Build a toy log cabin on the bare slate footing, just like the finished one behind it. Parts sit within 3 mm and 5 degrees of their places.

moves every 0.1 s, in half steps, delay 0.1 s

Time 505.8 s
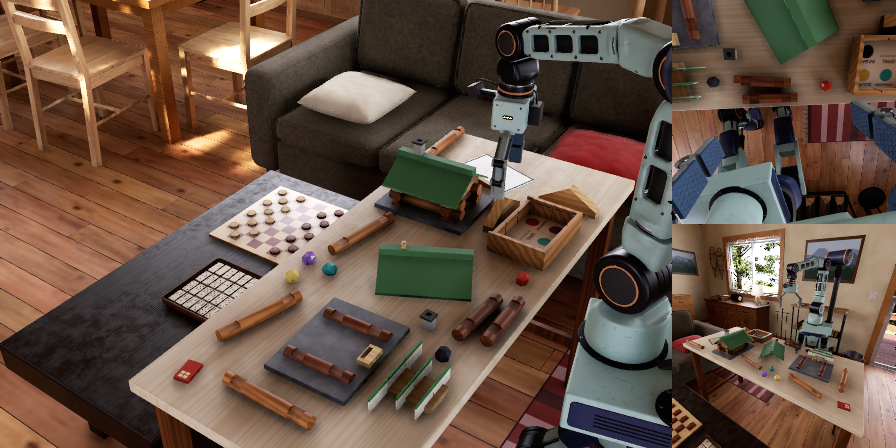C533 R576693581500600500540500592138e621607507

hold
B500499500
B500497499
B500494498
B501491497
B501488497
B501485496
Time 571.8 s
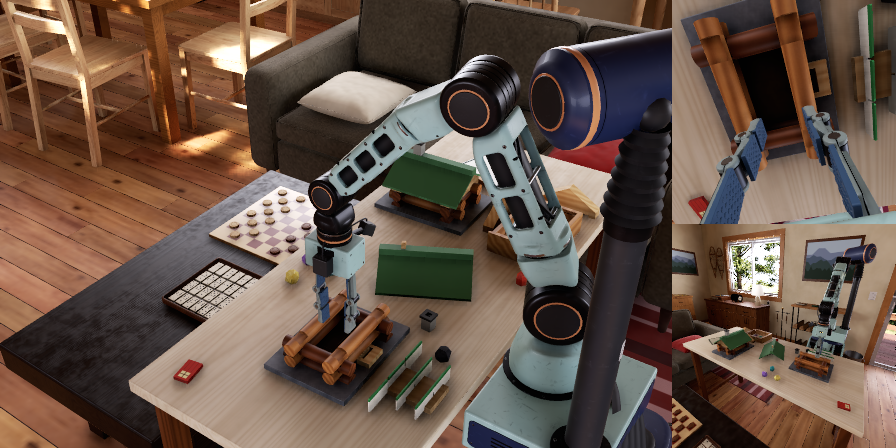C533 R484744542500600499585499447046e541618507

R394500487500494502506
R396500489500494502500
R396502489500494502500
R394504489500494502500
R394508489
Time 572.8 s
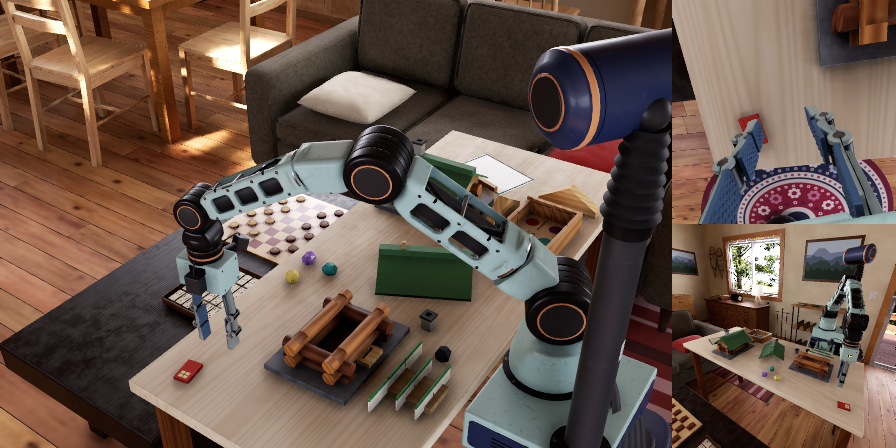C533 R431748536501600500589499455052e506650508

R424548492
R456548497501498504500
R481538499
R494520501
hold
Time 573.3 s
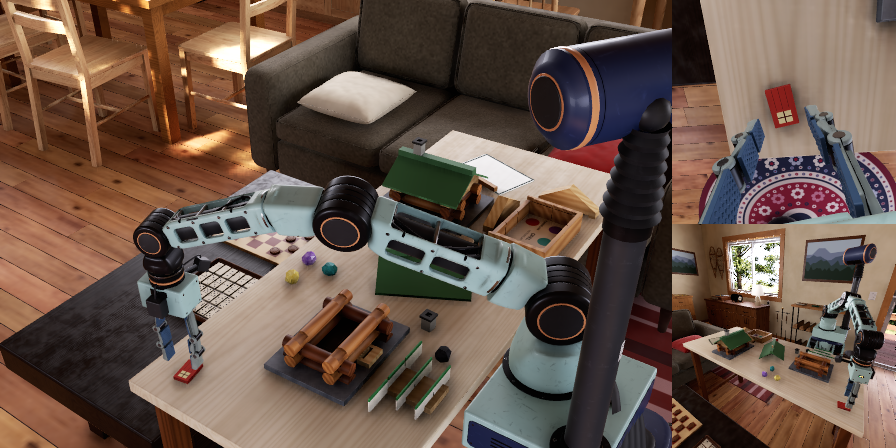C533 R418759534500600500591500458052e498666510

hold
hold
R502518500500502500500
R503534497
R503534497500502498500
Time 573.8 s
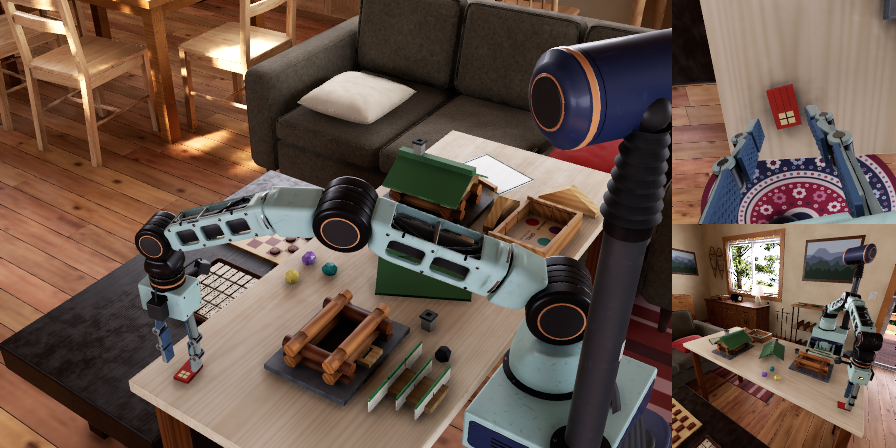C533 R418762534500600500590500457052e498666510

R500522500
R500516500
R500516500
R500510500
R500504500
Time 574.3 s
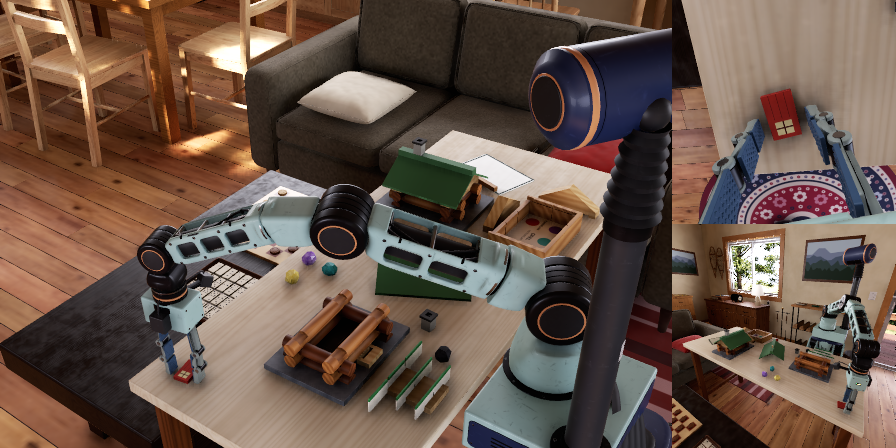C533 R418768534500600500590500456052e497669510

hold
hold
hold
R500502500500500500472
hold
hold
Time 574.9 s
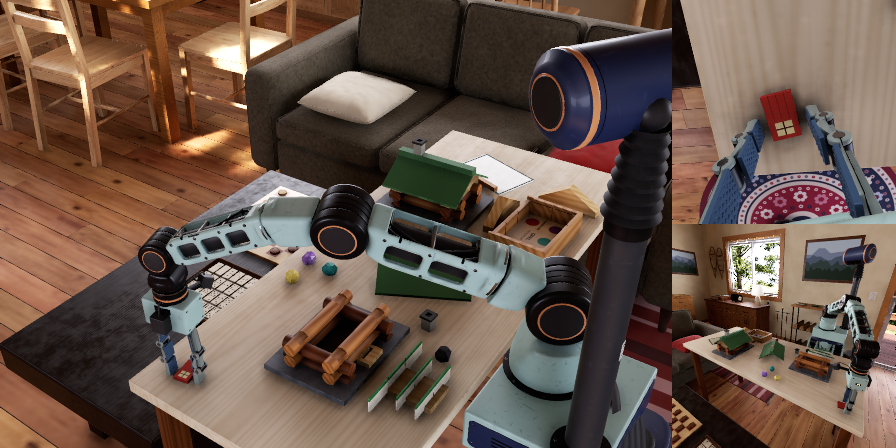C533 R418767534500600500590500456045e497669510

hold
hold
hold
hold
hold
R500478500
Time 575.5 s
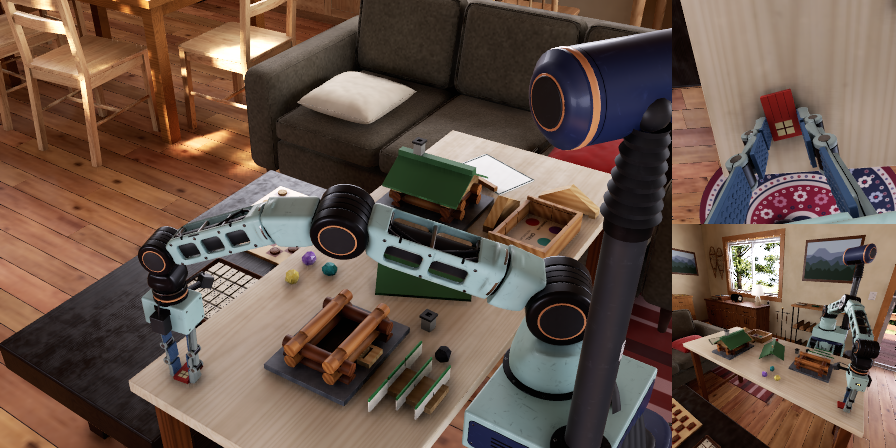C533 R418767534500600500590500456033e497669510

R500452500
R504424501500494500500
R509418502500486500500
R515442501500476500500
R519474501500468500500
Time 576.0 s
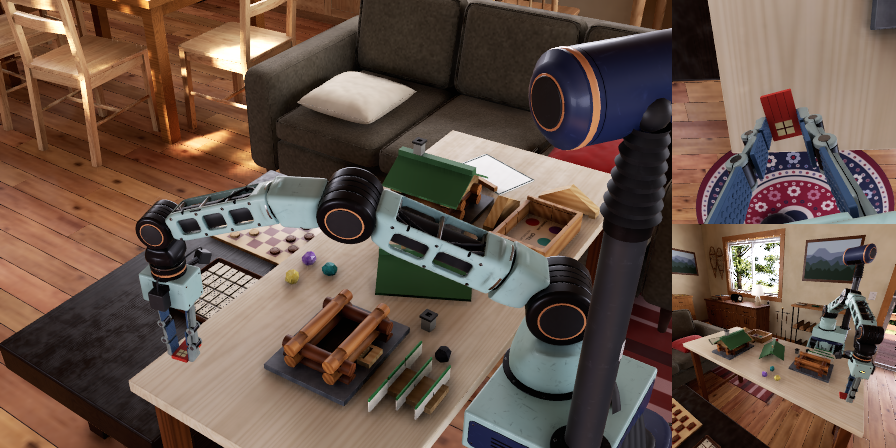C533 R420751534499600500594501466033e501659509

R521494503500466498500
R522498505500464500500
R523500502500464500500
R523500502502464500500
R521500503502464500500
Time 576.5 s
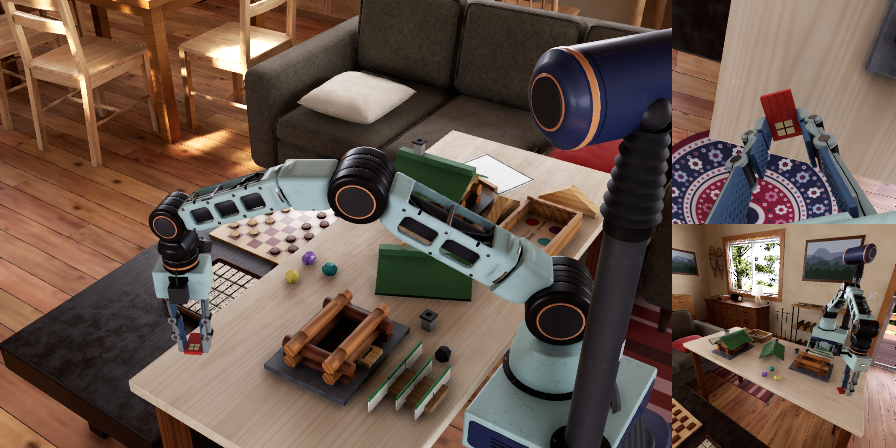C533 R426750535499600501600501503033e506651510

R521500501500464500500
R523502502500464500500
R523500502500464500500
R521500503501464498500
R521500501501466498500
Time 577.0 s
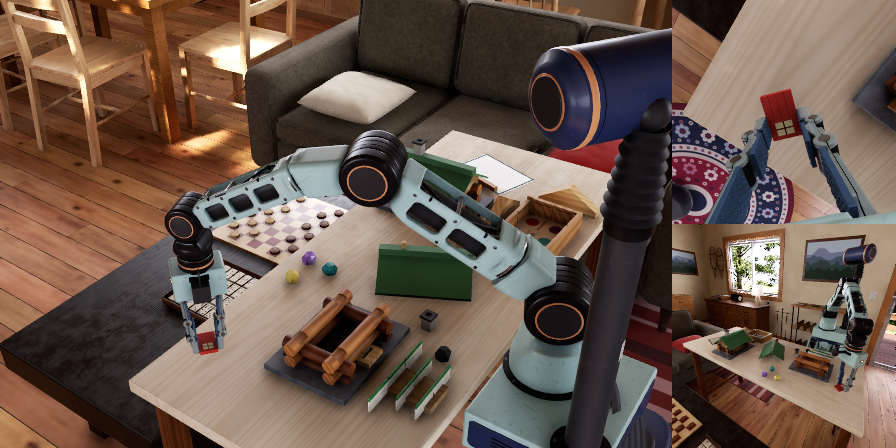C533 R432750536499600501594500533033e510646512

R521504503502466500500
R521510503500466500500
R519538501500472500500
R513566501500480500500
R506566500500490500500
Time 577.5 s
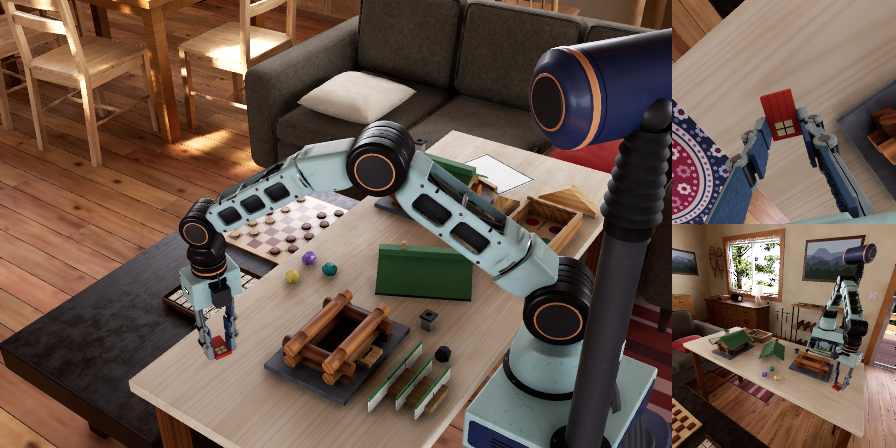C533 R437759536499600502582500557033e511645515

R502544500
R500522500
hold
R500500500
hold
hold
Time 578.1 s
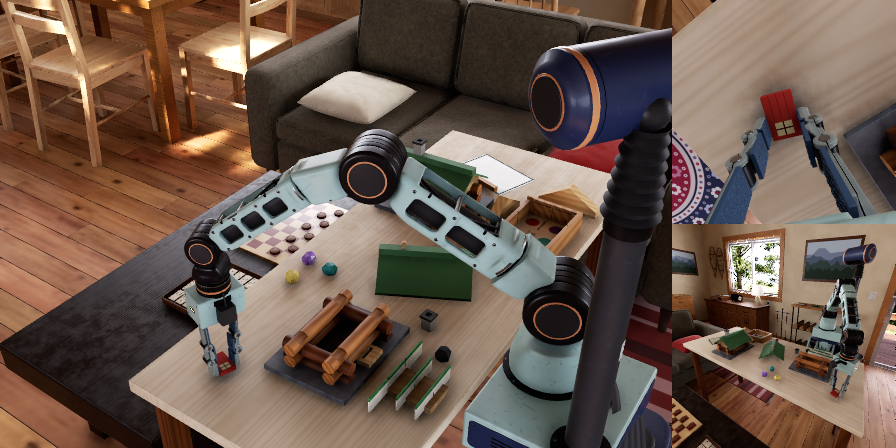C533 R437765536499600502581500558033e509647515

R500504500
R500508500
R500510500
R500508500
R500508500
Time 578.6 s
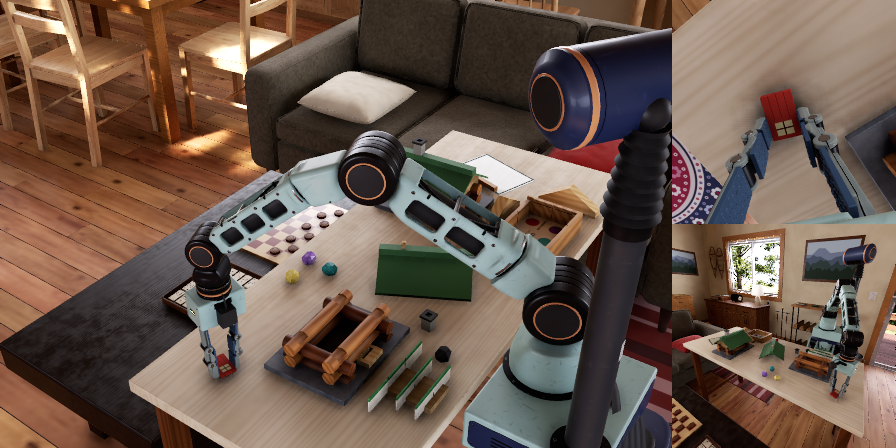C533 R437766536499600502581500558033e509648515

R500510500
R500510500
R500500500
hold
hold
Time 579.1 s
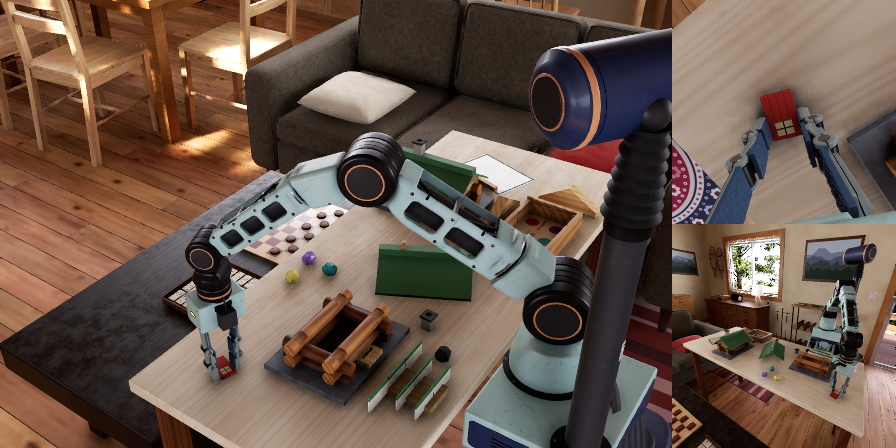C533 R437767536499600502581500558033e509649515

hold
hold
hold
R500500500500500500519
hold
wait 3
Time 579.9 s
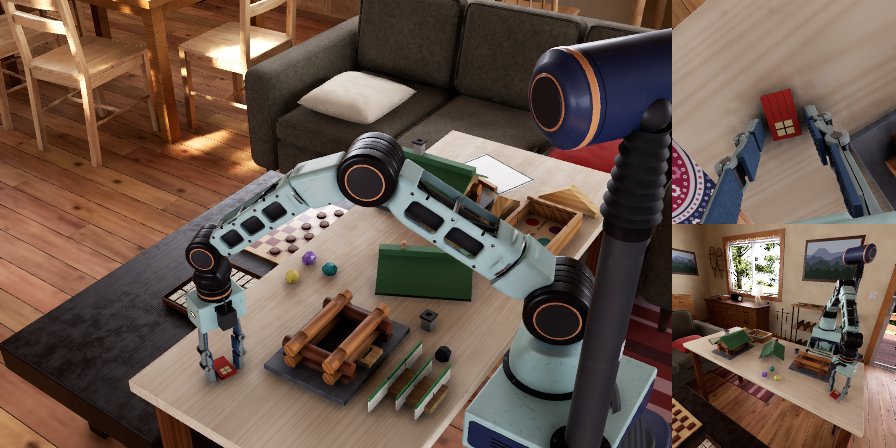C533 R437767536499600502581500558052e509649515

hold
R500480498507498504500
R501462498513498509500
R503462495522500515500
R503480497528502520500
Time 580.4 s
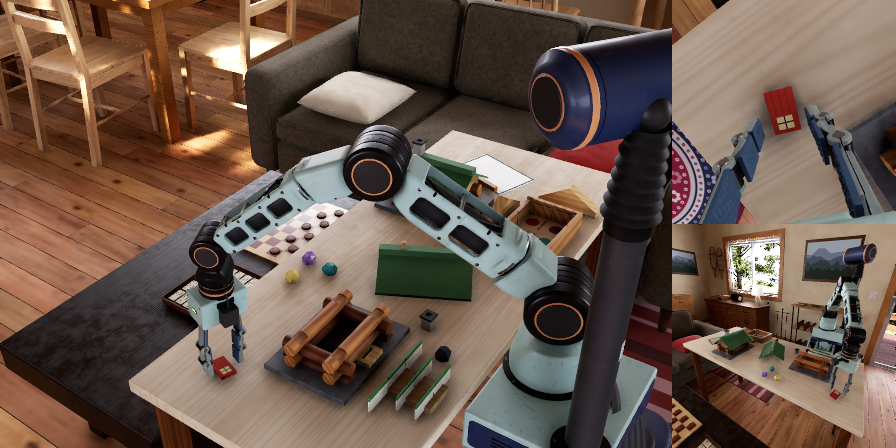C533 R437762536492599511581500559052e512642510

R502490493532500523500
R505492495532500523500
R505492495532500521500
R505492495530500519500
R501494496525500517500
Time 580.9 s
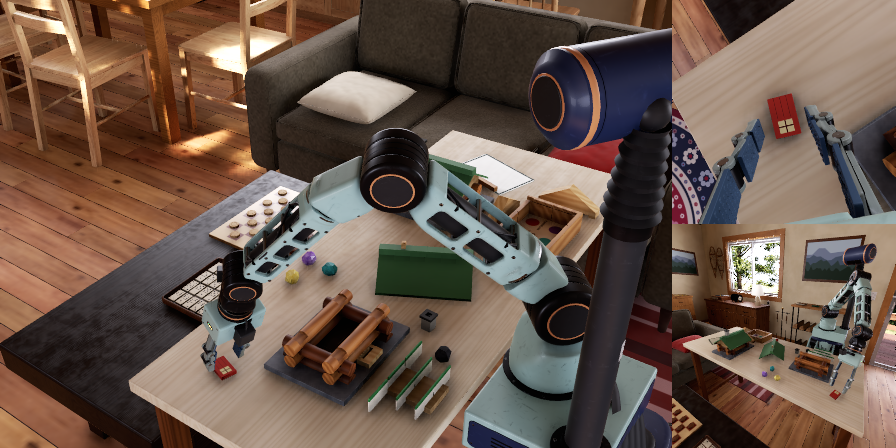C533 R438759534471587539581500559052e516636486

R501494498517502512500
hold
hold
hold
hold
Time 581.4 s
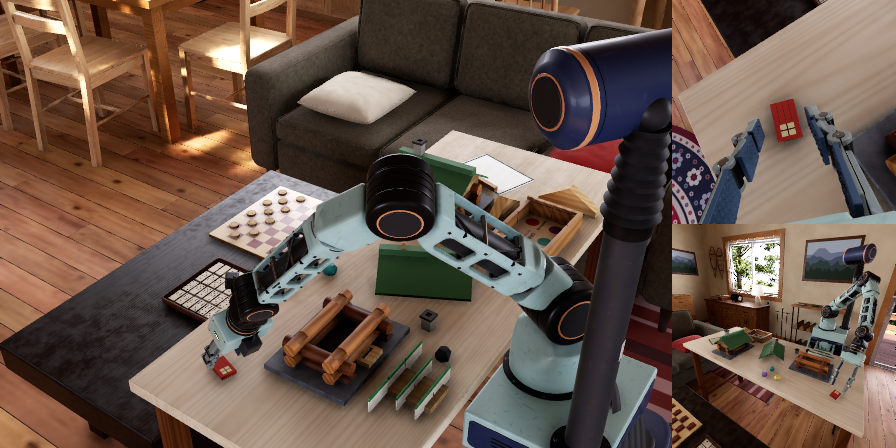C533 R438759534468584544581500558052e516638476

R500518498502498500500
R500534498
R500536498
R500524500
R500516500
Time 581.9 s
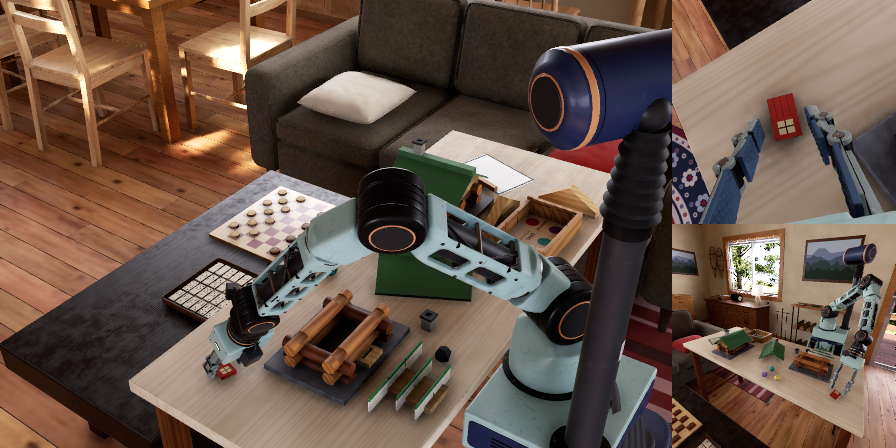C533 R438765534468584545581499559052e513642473

R500516500
R500510500
hold
R500502500500500500472
hold
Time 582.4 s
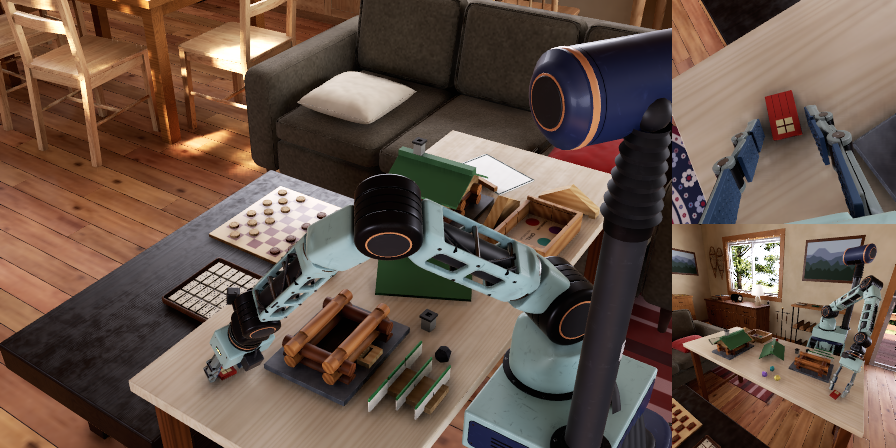C533 R438767533468584544581500559048e512643473

hold
hold
hold
hold
hold
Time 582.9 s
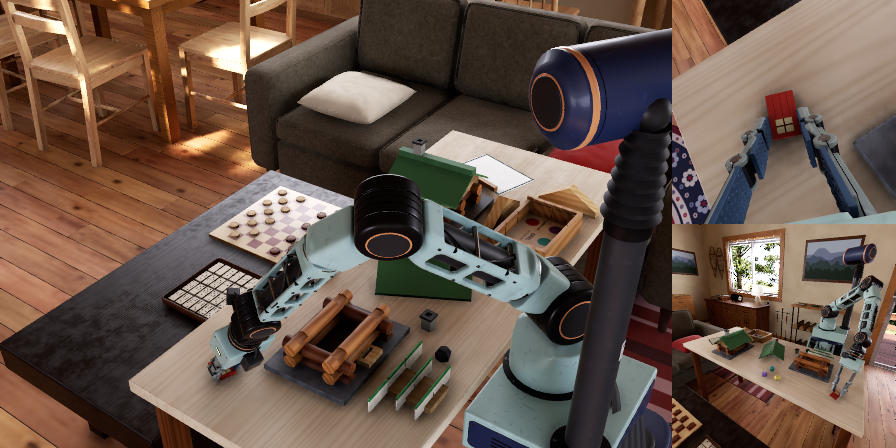C533 R438767533468584544581500559033e512643473

hold
R502476500
R502448500500498498500
R503420495501494496500
R504416493504488493500
R509440485509478487500
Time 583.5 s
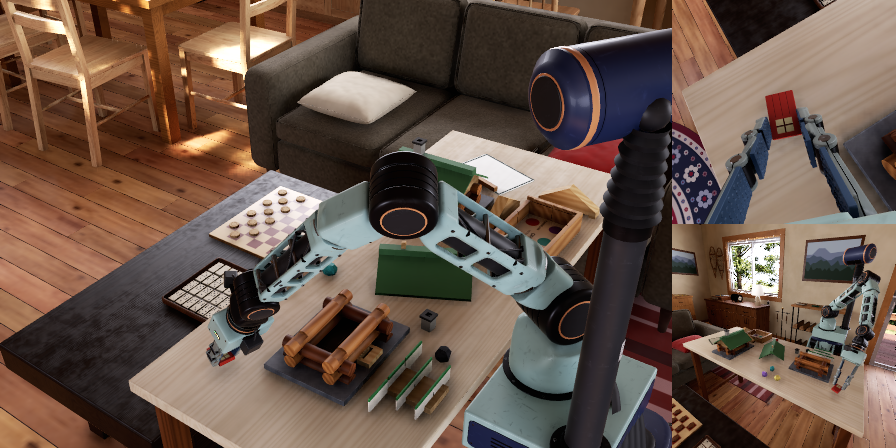C533 R439753532468584544578497563033e520633476

R512472483513472485500
R514492480512468483500
R513494478512468483500
R513496478512468483500
R511498479512468483500
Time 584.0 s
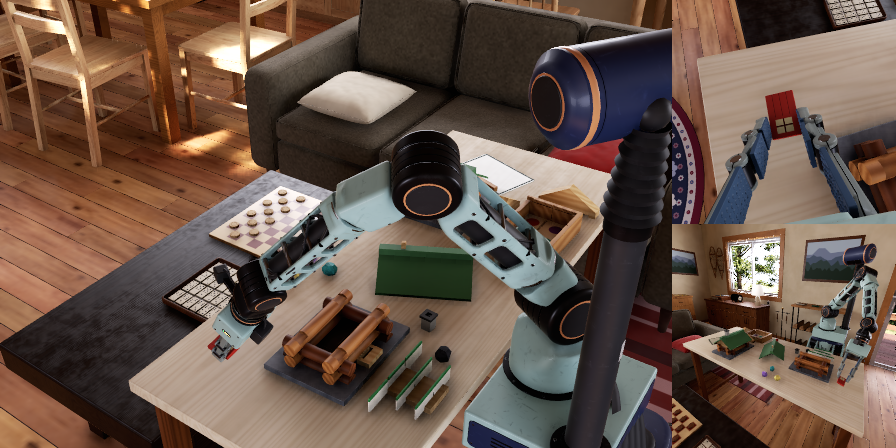C533 R443748526468584544552476582033e526629476

R512496481512468483500
R514496480512468483500
R513496478513468485500
R513496478513468485500
R513496478512468483500
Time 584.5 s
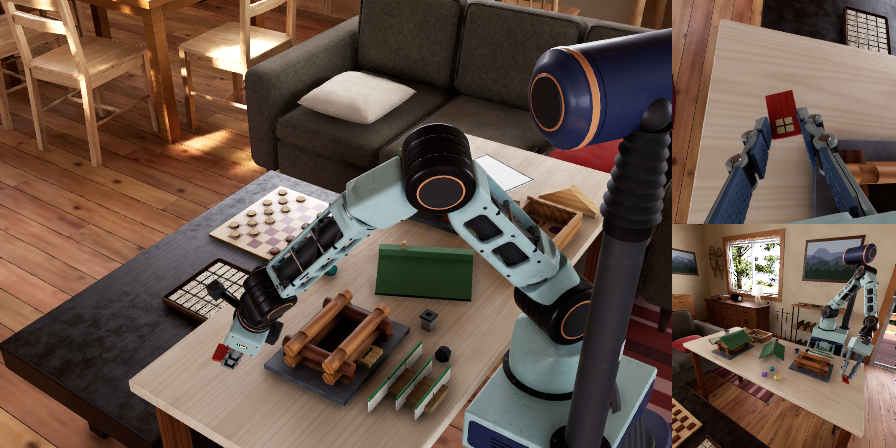C533 R446747521467583545520460589033e529626475

R514494480512468483500
R514494480513468485500
R513496478515468484500
R511496479515468484500
R513496478515468484500
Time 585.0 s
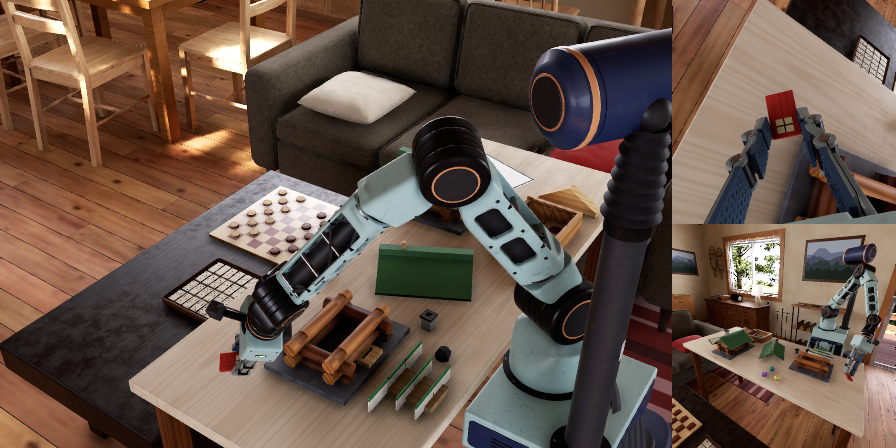C533 R449746516466582545489449585033e533624475

R514496480513468486500
R513496478513468486500
R513496478515468484500
R511494479515468486500
R514496480515468486500
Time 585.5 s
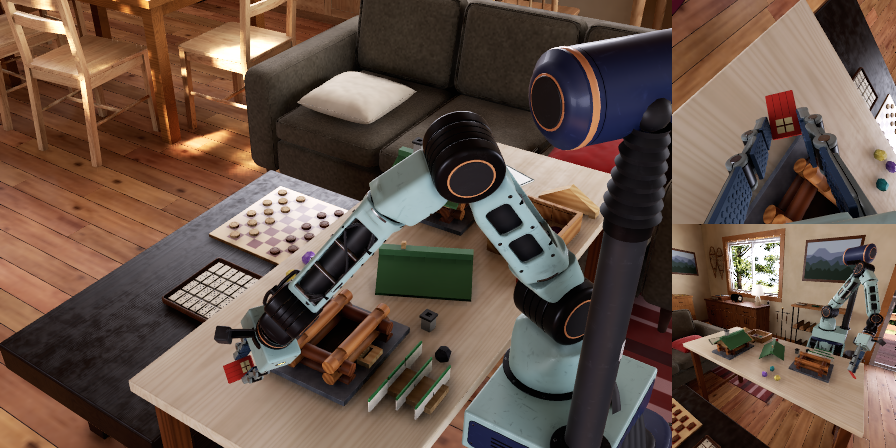C533 R453744510463581545455441568033e537621474

R513496478515468486500
R513496478516468488500
R513496478517468487500
R511494479517470487500
R511496479517470487500
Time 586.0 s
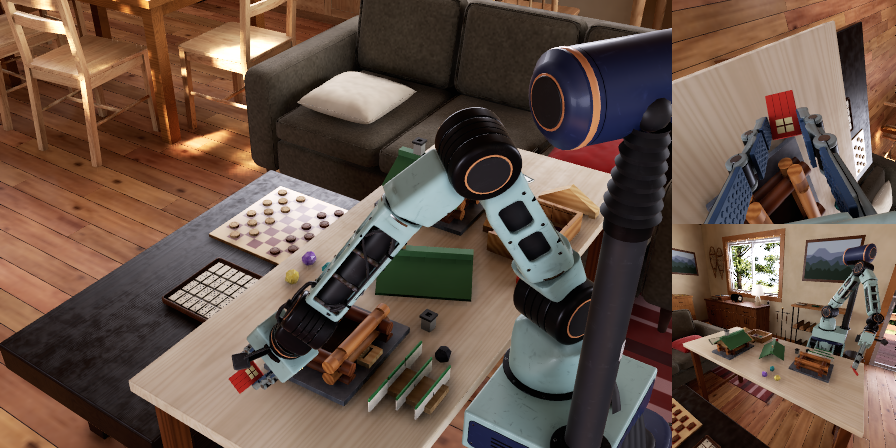C533 R457743504458578546432440541033e541620472

R514496480518468489500
R514494480520468489500
R511494479520470491500
R513496478520470491500
R513494478520470491500
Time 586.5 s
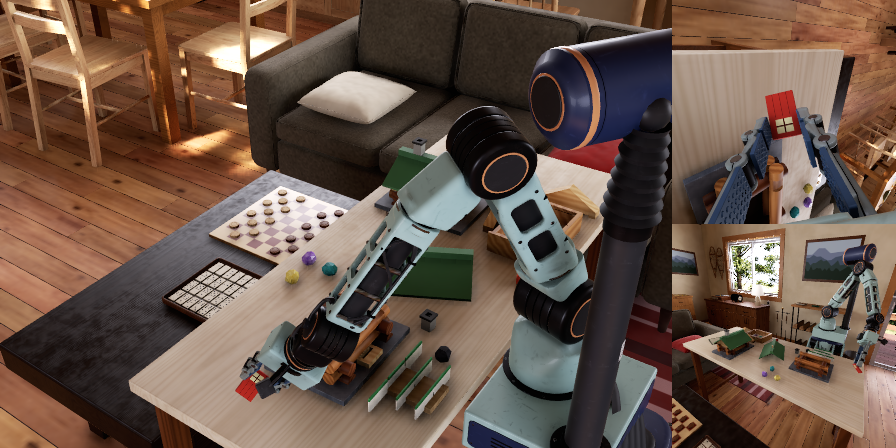C533 R460742498452574547420441511033e545618470

R513494478522470490500
R511496479523470492500
R512496481523470492500
R512494481525472492500
R514494480525472494500
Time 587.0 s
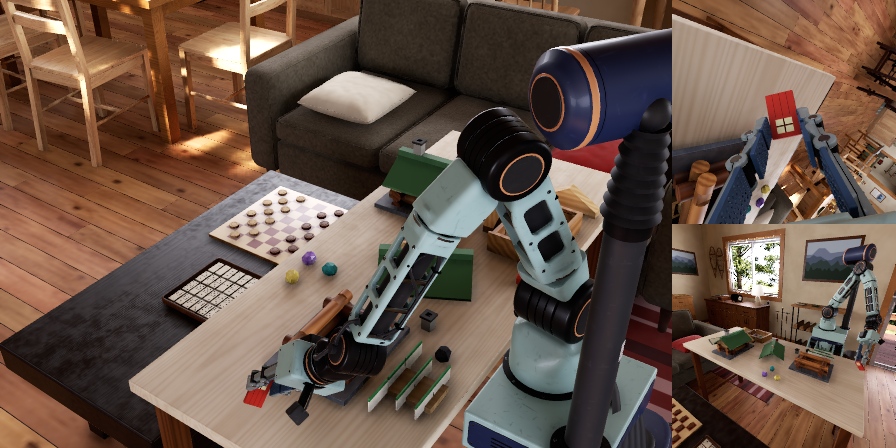C533 R463740493444568548417449476033e548618467

R513496478528472495500
R511496479526474496500
R511496479528474495500
R511494479530474497500
R512494481530476497500
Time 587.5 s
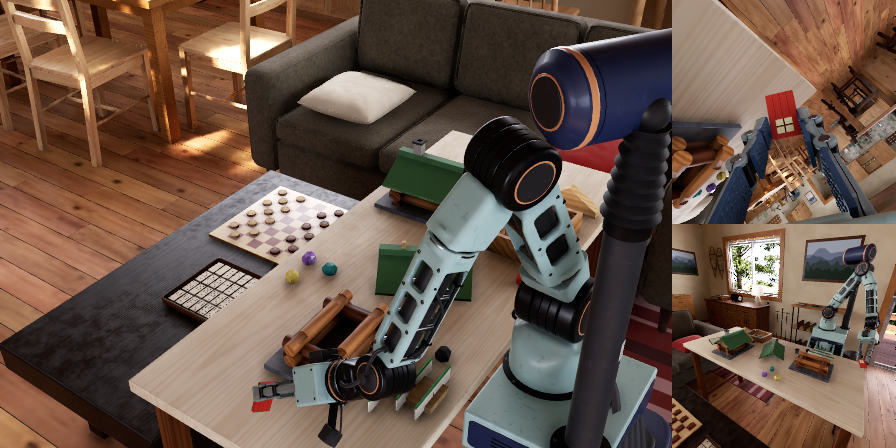C533 R467739487434557549426463444033e550619462

R512494481530478497500
R512494481531478499500
R512496481531480501500
R512496481531480501500
R510494481531482501500
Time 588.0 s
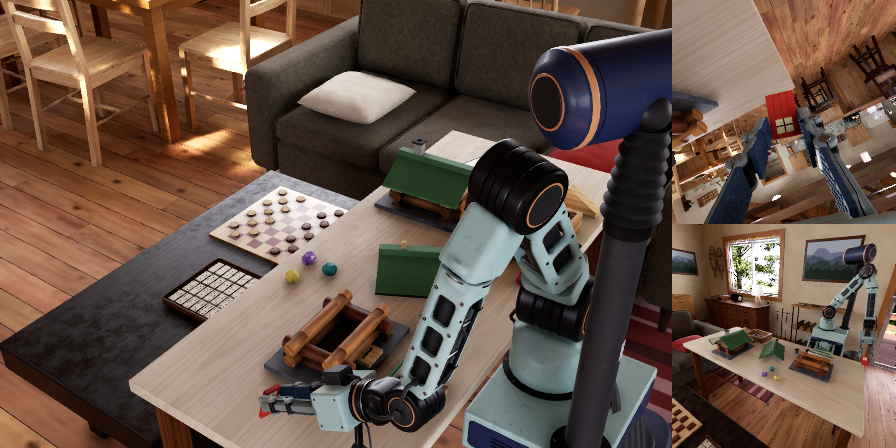C533 R470737482425544549439484422033e550623453

R509496485525488500500
R506498490516492500500
R503498495508496500500
hold
hold
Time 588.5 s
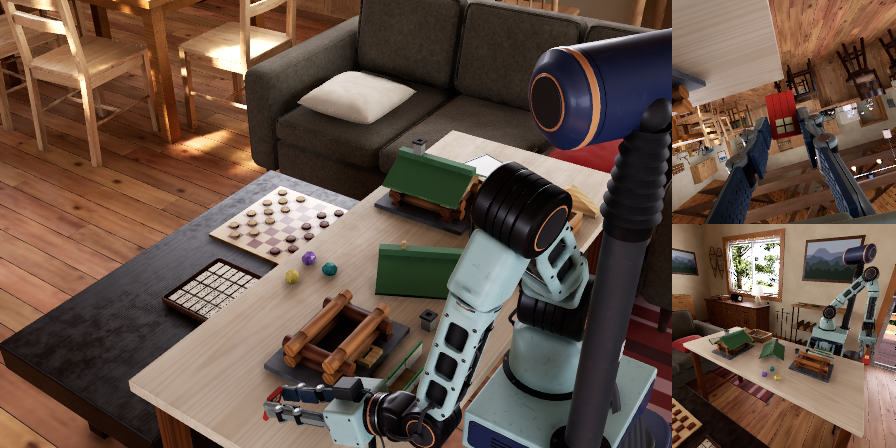C533 R472736479421537550445495417033e550626449

hold
B500499500
B500496500
B500492500
B500487500
B499483500
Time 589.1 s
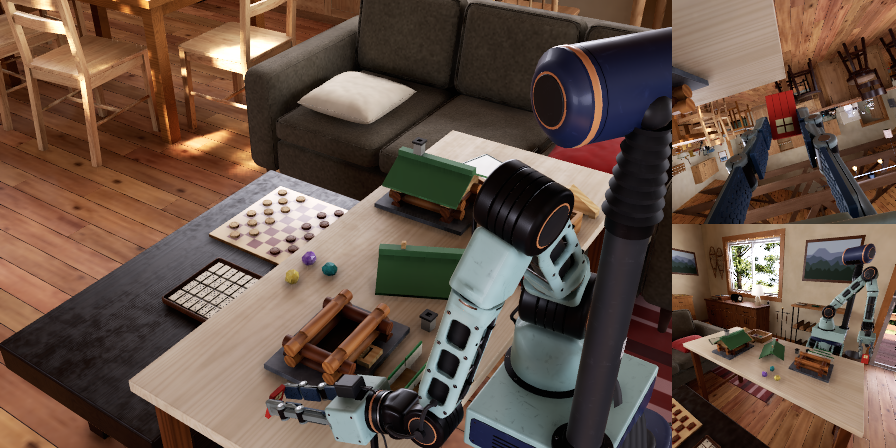C533 R473736482421537550445495417033e552626451

B499479500
R500500500 B499476500
B500473500
B499470500
B499466501
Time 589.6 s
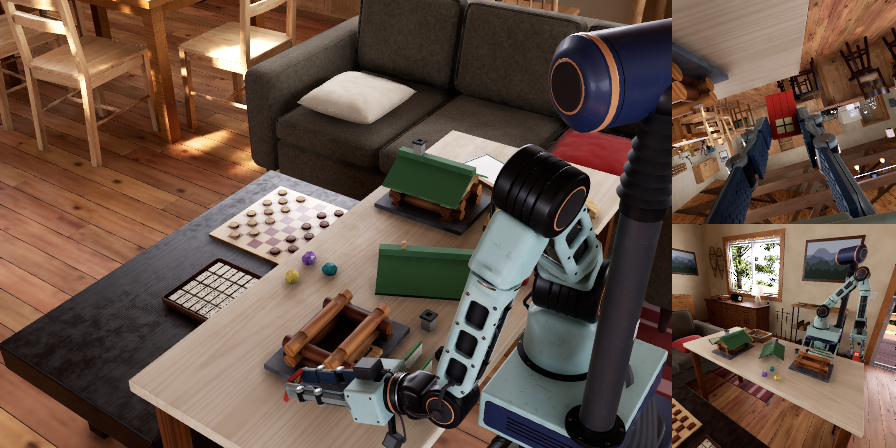C533 R482737493421537550445495417033e560626462

B499465501
B499463500
B499463500
B499463500
B499462500
